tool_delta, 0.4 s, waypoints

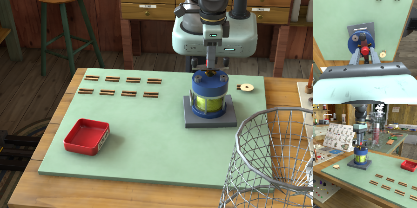R 130 663 1101, 0 100 0, 5 0 100, 31. Base. Camera 855, -2 59 80, 100 3 0

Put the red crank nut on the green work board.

R500500500500500499469
